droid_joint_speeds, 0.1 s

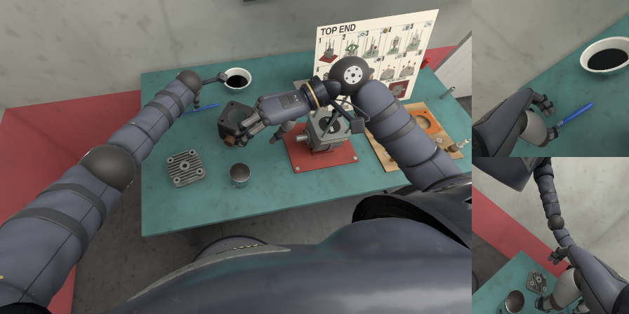R joints 7 45 -9 123 101 -76 -55, 360 -142 237, 0 42 -91, 0 91 42, 76, tips 15 1 124, 24 92 125, 6 92 125, -10 40 66, -22 39 60. L joints 53 -8 -58 38 9 -55 56, 683 -24 43, 0 0 -100, -100 -7 0, 23, tips 15 -28 124, 23 -66 125, 6 -66 125, -10 -40 66, -21 -39 60. Torso joints 723. Base. Head -16 63. Camera 111 -17 686, 43 -12 -89, -27 -96 0

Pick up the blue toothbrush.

[0.00, 0.00, 0.00, -0.02, 0.01, 0.00, -0.01, 0.20, 0.000, 0.000, 0.000, 0.000, 0.000, 0.000, 0.000, 0.000, 0.000, 0.000, 0.000, 0.000, 0.000, 0.000, 0.000, 0.00, -0.09, 0.02, -0.29, 0.00, 0.23, 0.00, 0.76, 0.000, 0.000, 0.000, 0.000, 0.000, 0.000, 0.000, 0.000, 0.000, 0.000, 0.000, 0.000, 0.000, 0.000, 0.000, 0.000, 0.000, 0.000, 0.00, 0.00, 0.00]
